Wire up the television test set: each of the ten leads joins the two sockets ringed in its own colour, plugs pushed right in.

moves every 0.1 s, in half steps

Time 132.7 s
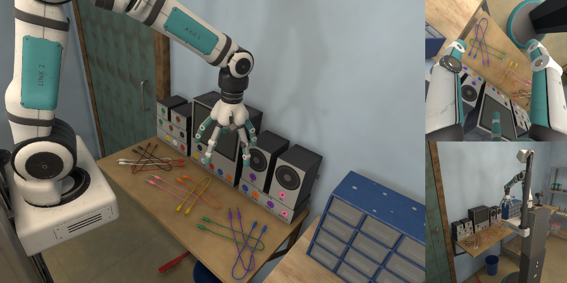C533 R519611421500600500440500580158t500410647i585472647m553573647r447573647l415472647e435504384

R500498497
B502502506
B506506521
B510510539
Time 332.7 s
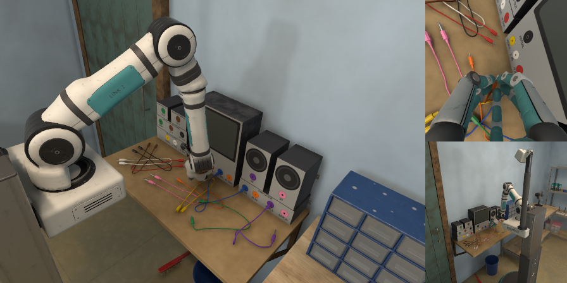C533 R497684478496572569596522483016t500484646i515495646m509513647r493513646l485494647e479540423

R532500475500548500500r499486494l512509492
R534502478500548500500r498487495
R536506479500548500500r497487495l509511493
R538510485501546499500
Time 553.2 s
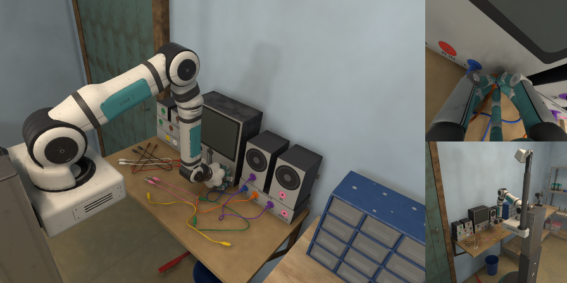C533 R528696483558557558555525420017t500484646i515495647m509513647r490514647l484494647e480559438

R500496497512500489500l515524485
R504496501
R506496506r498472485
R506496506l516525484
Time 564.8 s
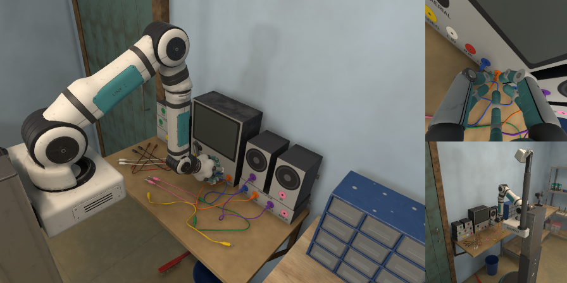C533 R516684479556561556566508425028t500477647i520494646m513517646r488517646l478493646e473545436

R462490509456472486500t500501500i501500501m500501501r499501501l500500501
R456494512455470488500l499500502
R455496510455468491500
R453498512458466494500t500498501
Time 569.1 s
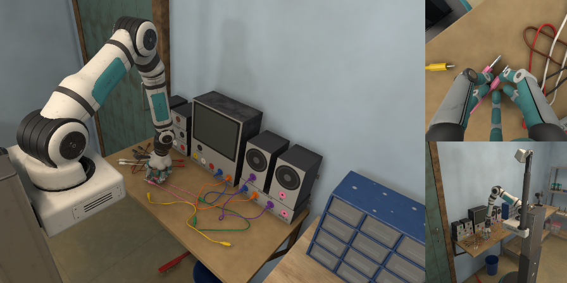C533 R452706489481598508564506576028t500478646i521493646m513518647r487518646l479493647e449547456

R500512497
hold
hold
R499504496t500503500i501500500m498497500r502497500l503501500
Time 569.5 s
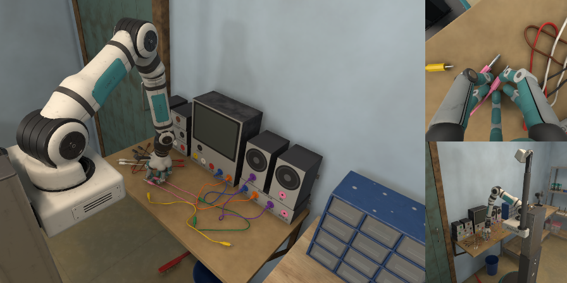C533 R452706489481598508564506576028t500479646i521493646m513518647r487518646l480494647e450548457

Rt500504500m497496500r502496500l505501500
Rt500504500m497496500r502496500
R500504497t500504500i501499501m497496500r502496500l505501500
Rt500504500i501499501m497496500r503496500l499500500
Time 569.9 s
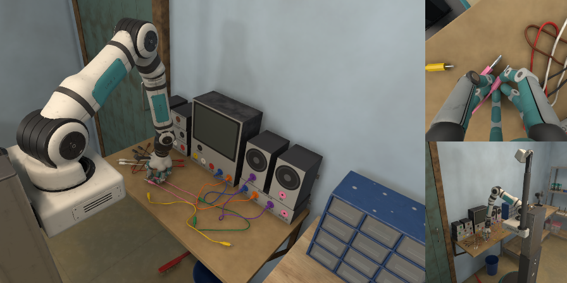C533 R452706489481598508564506576018t500484646i523493646m510514647r490514647l484494647e450548457

Rt500504501m497496500r499500500
Rt500504501m497495500r499501500
Rt500505500m497495500
Rt500500499m497495499
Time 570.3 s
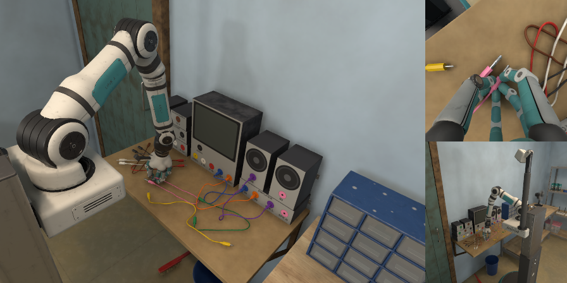C533 R452706489481598508564506576013t500487648i522493646m507510648r489515647l482494646e450548457

R499504496t500508495i491503496m493491493r507491494l510504495
Rt500516490i481506489m487482484r513482487l521507487
Rt500522486i473509483m483476477r518476480l528509481
Rt500520487i478507487r516477482l526509482
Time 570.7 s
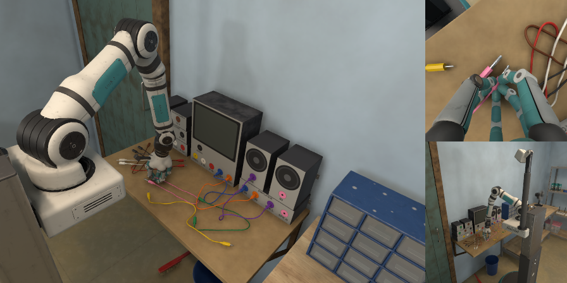C533 R452706489481598508564506576009t500489646i518494643m506509646r491513645l485495645e450548457

R499502496500500500500t500520487r516477481l525509482
hold
Rr515477481
hold
R499500496
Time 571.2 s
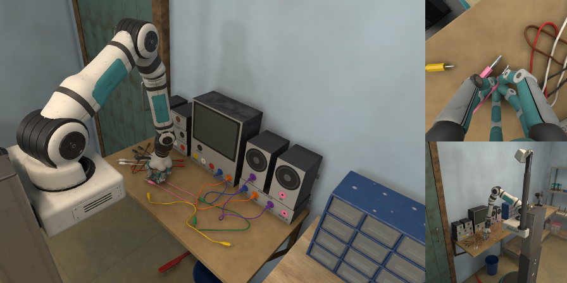C533 R452706489480598509564506576008t500489646i518494644m506509646r491513646l485495645e450548456

R501494496
R503482494496500496500m483476477
R507466493495500491500t500517489i483506490m485478480r513479484l522508485
R507456493493500487500t500514492i487504493m487483485r510483489l517507489
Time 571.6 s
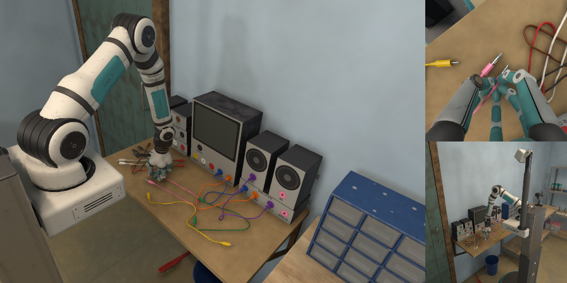C533 R453701489485599506564506576008t500489646i518494644m506509646r492512645l486495645e448544455

R509452492489500483500
R510446493490504481500r509483489
R511438495493510481500t500516490i486505491m486482483r510482487l518508487
R513426493496518484500t500515491i488505493m487483486r509483489l517507489
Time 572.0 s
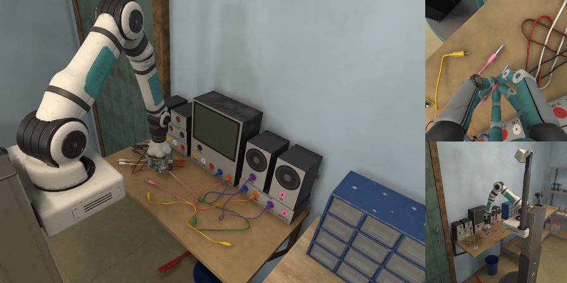C533 R455689488498600500569501573008t500489646i518494645m506508646r492512645l485494645e442534450

R514414492499526493500t500516490i486506492m486482484r510482487l518508488
R517408492499536499500t500515491i488505493m487483486r509483489l517508489
R517406495500542500500t500516490i486505491m486482484r510482487l518508487
R514408497500544500500t500518488i483506489m485480481r511480485l521509485
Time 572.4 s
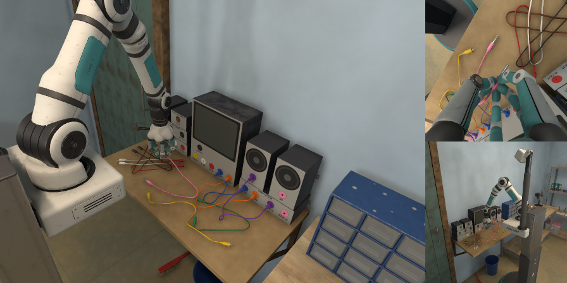C533 R459669487500600501586500551008t500489646i518494645m506508646r492512645l485494645e437521438

R513410499499546501500t500520487i481507488m483478479r513478483l523510483
R513412499499548501500t500520486i480508486m483477478r513477482l524510482
R513414499500550500500m483478478
R514414500500550500500
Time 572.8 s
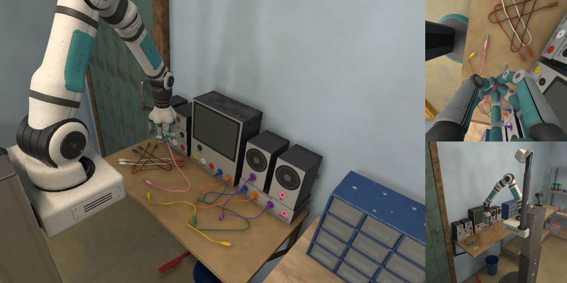C533 R462649487500600501599500515008t500489646i518494645m506508646r492512645l486495645e433513425

R513414502500550500500
R511416503499552499500
R510416502497552500500t500517489i483506489m485480482r511479485l521510485
R510416504500550500500t500519487i481507487m484479480r512478483l523510483
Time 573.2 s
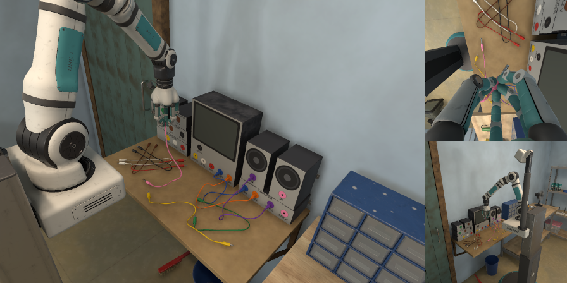C533 R464631488500600500597500476008t500489646i518494645m506508646r491512645l486495645e429508416

R508416506500550500500t499520487i480508487m483478479r513477482l524511482
R508414509501550501500i480508486
R507414510503550500500t499518488i482507488m484480481r511479484l522510484
R505414511504550499500t499516490i485506491m486482484r509481487l519509487
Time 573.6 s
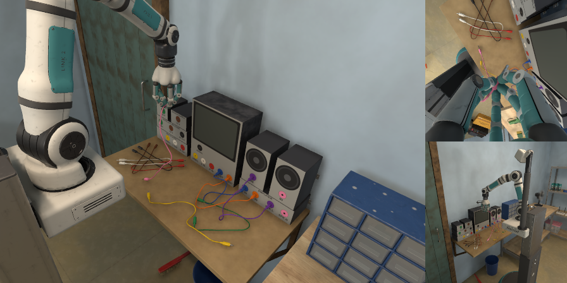C533 R466612491500600502581501441008t500489646i518494645m505508646r491512645l485495645e425505408

R504414516506548497500t499518488i482507488m484480481r511478484l522510484
R501412518507544499500t499520486i480507486m483478478r513476481l524511481
R500410523510540499500t499520486
R501410524511534497500t499515491i487505492m487484486r508482488l517509488
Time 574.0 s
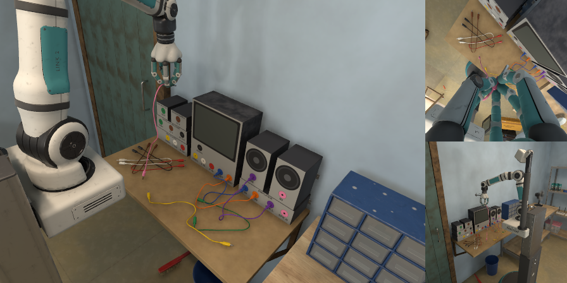C533 R466592497503600508558504418007t500489646i518494645m505508646r491512645l486495645e422504403

R502406523513528496500t499514492l517508489
R507406519514518495500t499514491i488505492
R514406512514508495500t499516490i486505491m487484485l518509487
R518416505514502495500t499518488i484506489m485482483r510479485l521510485
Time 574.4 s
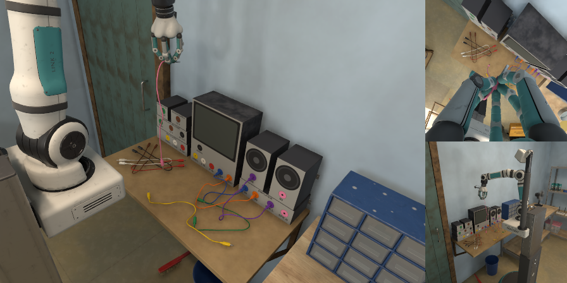C533 R468572501508598517548511413008t500489646i518494645m505508646r491512645l485494645e420503399

R520432500511498495500t499519487i481507488m484479481r512477483l523511483
R516454499509498495500t499520486i480507486m483478479r513476481l525512481
R509476497t499520486
R504488496t499518488i483506489m485481482r511479484l522510484
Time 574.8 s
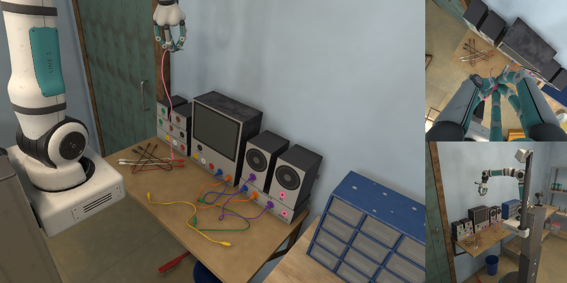C533 R471563502511597523549514414007t500489646i518494645m505508646r491512645l485495645e419502396

Rt499514491i488505493m488485487r508482488l517509488
Rt499514491
Rt499514491
Rt499514491
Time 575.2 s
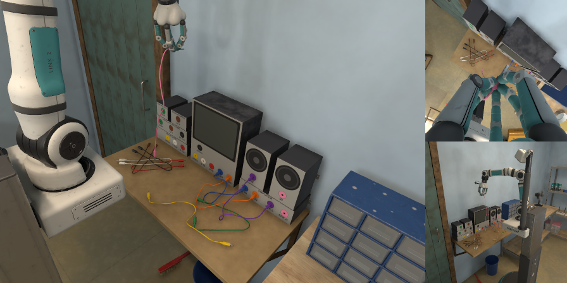C533 R471563501511597522549514414008t500489646i518494645m505508646r491512645l485494645e419502396

hold
hold
hold
hold
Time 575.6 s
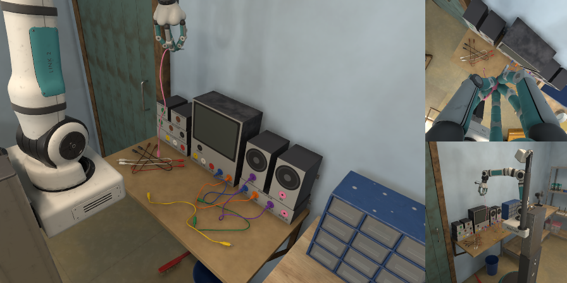C533 R471563501511597522549514414008t500489646i518494645m505508646r491512645l485494645e419502396

hold
hold
hold
hold
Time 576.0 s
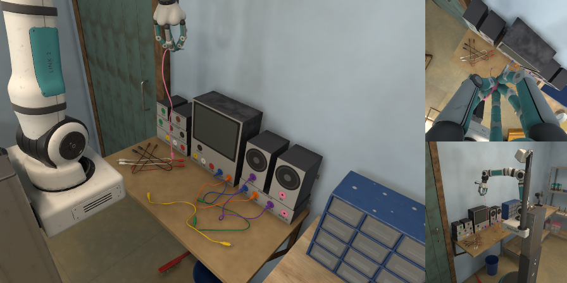C533 R471563501511597522549514414008t500489646i518494645m505508646r491512645l485494645e419502396

hold
hold
hold
hold
